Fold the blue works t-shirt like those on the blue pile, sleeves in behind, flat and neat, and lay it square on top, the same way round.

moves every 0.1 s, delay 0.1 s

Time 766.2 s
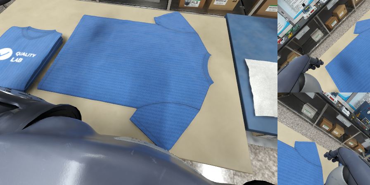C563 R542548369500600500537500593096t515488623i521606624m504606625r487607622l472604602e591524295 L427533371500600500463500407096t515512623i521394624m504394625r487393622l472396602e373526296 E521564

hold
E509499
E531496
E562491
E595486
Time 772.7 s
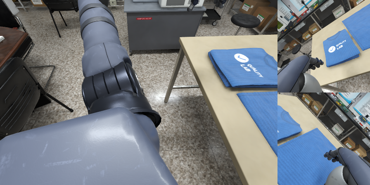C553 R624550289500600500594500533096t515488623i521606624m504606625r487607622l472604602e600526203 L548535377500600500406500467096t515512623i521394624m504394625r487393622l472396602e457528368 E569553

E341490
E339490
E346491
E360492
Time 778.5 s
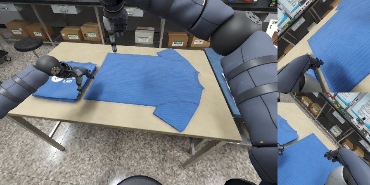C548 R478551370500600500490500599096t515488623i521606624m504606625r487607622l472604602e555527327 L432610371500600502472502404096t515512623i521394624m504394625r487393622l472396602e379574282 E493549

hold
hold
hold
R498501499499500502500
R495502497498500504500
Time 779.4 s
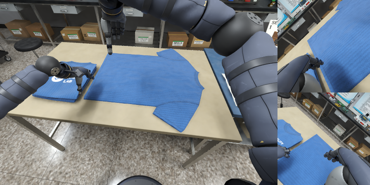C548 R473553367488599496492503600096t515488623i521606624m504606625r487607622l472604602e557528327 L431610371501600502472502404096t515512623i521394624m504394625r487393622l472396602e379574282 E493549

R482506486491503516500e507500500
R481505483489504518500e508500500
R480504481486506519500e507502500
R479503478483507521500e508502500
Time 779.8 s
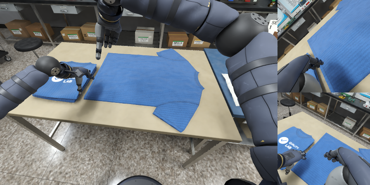C548 R464555360464592483495516599096t515488623i521606624m504606625r487607622l472604602e559528327 L431610371501600502472502404096t515512623i521394624m504394625r487393622l472396602e379574282 E493549

R478501476480508522500e510500499
R479498474477510523500e511500499
R481495473473512523500e512501499
R483493473469513523500e512502499
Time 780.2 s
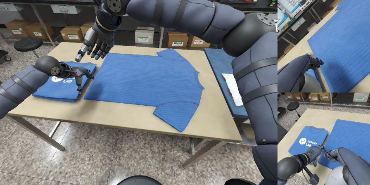C548 R453554349432565465498545589096t515488623i521606624m504606625r487607622l472604602e563528326 L431610371501600502472502404096t515512623i521394624m504394625r487393622l472396602e379574282 E493549

R484490474465515523500e512503499
R487487477461516522500e513503499
R490485480458517521500e514501498
R494484485454519520500e514502498
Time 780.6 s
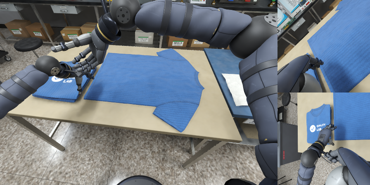C548 R445547338409515462492584554096t515488623i521606624m504606625r487607622l472604602e568529326 L431610371501600502472502404096t515512623i521394624m504394625r487393622l472396602e379574282 E493549

R498484491450520519500e514504498
R501486497447520518500e515502497
R505488503445521516500
R508492509443521515500
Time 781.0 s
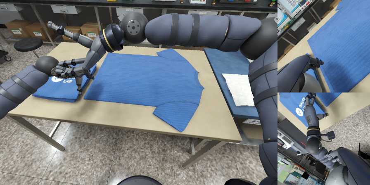C548 R444539336405470500471595487096t515488623i521606624m504606625r487607622l472604602e574529324 L431610371501600502472502404096t515512623i521394624m504394625r487393622l472396602e379574282 E493549

R512498514441521516500
R516505519440522516500
R520511522440523515500
R524517523440524515500e515501495
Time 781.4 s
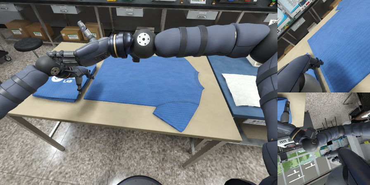C548 R451539346423475559437544436096t515488623i521606624m504606625r487607622l472604602e581531323 L431610371501600502472502404096t515512623i521394624m504394625r487393622l472396602e379574282 E493549

R527524522441525516500e514502495
R531530521443526517500e514503495
R535536519445528518500e514503495
R538540515447529518500e513501494
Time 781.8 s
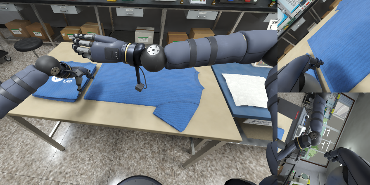C548 R465553356453526584413471460096t515488623i521606624m504606625r487607622l472604602e587532320 L431610371501600502472502404096t515512623i521394624m504394625r487393622l472396602e379575282 E493549

R540542510450531517500e514501494
R543543505455533516500e512501494
R545544500459534515500e511500494
R546543496463535514500e509502495
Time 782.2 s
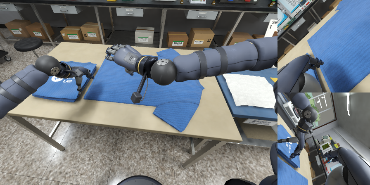C548 R484573359476573564425444535096t515488623i521606624m504606625r487607622l472604602e593533318 L431610371501600502472502404096t515512623i521394624m504394625r487393622l472396602e379574282 E493549

R547541492467536512500e510500495
R548539487471536509500e510500495
R547535484475535507500e509501495
R545530481479534505500e508501496
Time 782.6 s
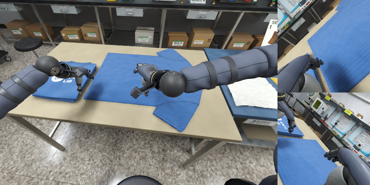C548 R506592353486593533470464588096t515488623i521606624m504606625r487607622l472604602e598534315 L431610371501600502472502404096t515512623i521394624m504394625r487393622l472396602e379574282 E493549

R544526479482532503500e506500496
R542523478485530501500e507500496
R538519478488528500500e505501497
R535514479491525499500e504501497
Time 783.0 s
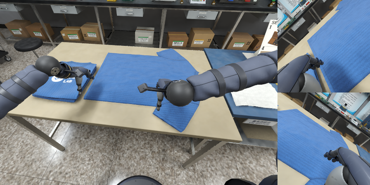C548 R525604342492599513517488598096t515488623i521606624m504606625r487607622l472604602e602535313 L431610371501600502472502404096t515512623i521394624m504394625r487393622l472396602e379574282 E493549

R531510480493521498500e503500497
R527508482494518497500e502500498
R523506484495516497500e503500498
R519504487497513497500e501500499
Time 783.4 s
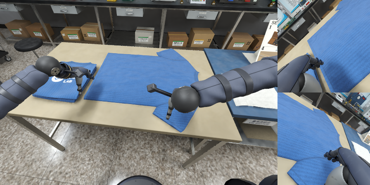C548 R539609333497600505547497588096t515488623i521606624m504606625r487607622l472604602e604536311 L431610371500600502472502404096t515512623i521394624m504394625r487393622l472396602e379574282 E493549

R515503490498509497500
R510502493498506498500
R506501495499504499500
hold
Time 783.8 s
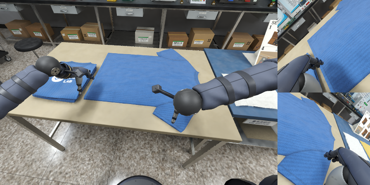C548 R545610328500600501559499581096t515488623i521606624m504606625r487607622l472604602e605536310 L431610371501600502472502404096t515512623i521394624m504394625r487393622l472396602e379574282 E493549

hold
hold
R500501500t500501500i500499500r500497500l500498501 L500501500t500499500i500501500r500503500l500502501
R500503500t500510503i500495502m500497501r500494500l500496502 L500503500t500490503i500505502m500503501r500506500l500504502
R500504500t500503501i500498501m500497500r500497500l500498501 L500504500t500497501i500502501m500503500r500503500l500502501
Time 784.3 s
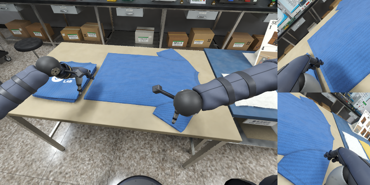C548 R545610328501600502559498581096t515489623i521605624m504606625r488605622l472603603e605536310 L431610371501600502472502404096t515511623i521395624m504394625r487395622l472397603e379575282 E493549

R500505500t500506501i500494501m500495500r500495500l500499501 L500504500t500494501i500506501m500505500r500505500l500501501
R500505499i500495500r500496500 L500505500i500505500r500504500
R500506499t500503500i500498500m500496500r500495500l500496502 L500506500t500497500i500502500m500504500r500505500l500504502
R500506500t500503500m500495500r500496500l500498501 L500507501t500497500m500505500r500505500l500502501
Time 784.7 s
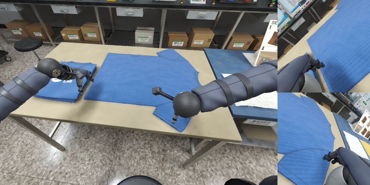C548 R545613328501600502559498581087t515496625i521595627m504601625r488599622l472601604e605538311 L431613371501600502472502404087t515504625i521405627m504399625r488401622l472399604e379575281 E493549

R500506500t500503500i500501498r500495500l500495502 L500507501t500497500i500499498r500505500l500505502
R500507500t500503500i500497498m500495500r500495500l501495502 L501507500t500497500i500503498m500505500r500505500l501505502
R500507500t500503500i500508498m500495500r500495500l501495503 L501507500t500497500i500492498m500505500r500505500l501506503
R500507499t500503500m500495500r500496500l500495502 L500507501t500497500m500505500r500504500l500505502
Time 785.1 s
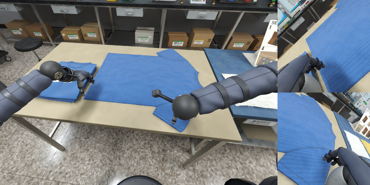C548 R545616328501600502559498581080t515499625i521593626m504596625r488593622l472595607e605539311 L432616371501600502472502404080t515501625i521407626m504404625r488407622l472405607e379577281 E493549

R500507499t500503500m500495500r500495500l500494502 L500507501t500497500m500505500r500505500l500506502
R500508500t500503500m500495500r500495500e495500503 L500508500t500497500m500505500r500504500
R500508500t500506500m500495500r500495500l500497500e495500503 L500508500t500494500m500505500r500505500l500505501
R500507500t500508500m500495500r500496500e498505501 L500507500t500492500m500505500r500505500
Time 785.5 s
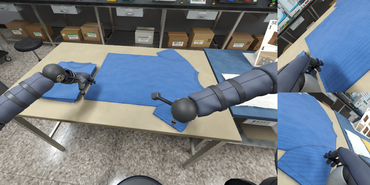C548 R545619328501600502559498581078t515503625i521603625m504589625r488587622l473586610e603541312 L431619371501600502472502404078t515497625i521397625m504411625r488412622l472411609e380578281 E493549

R500507499t500509500m500495500r500495500l499501499 L500507500t500491500m500505500r500505500l500506500
R500507500t500502500m500495500r500495500l499502499 L500507501t500498500m500505500r500505500l500504500
R500506500t500505500m500495500r500495500l499499498 L500506501t500495500m500505500r500505500l500504500
R500506499t500502500m500495500r500495500l499499499 L500506500t500498500m500505500r500505500l500503500
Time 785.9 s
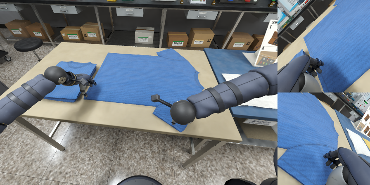C548 R545622328501600502559498581067t515511625i521603625m504583625r488582622l473582611e603543313 L432622372500600502472502404067t515489625i521397625m504417625r488418622l472417609e380579281 E493549

R500506499t500506500m500495500r500495500l499508498 L500506500t500494500m500505500r500505500l500505500
R500505500t500502500m500495500r500495500 L500505500t500498500m500505500r500504500
R501505500t500502500m500495500r500497500 L500505501t500498500m500505500l500503500
R501504500t500503500 L500504501t500497500
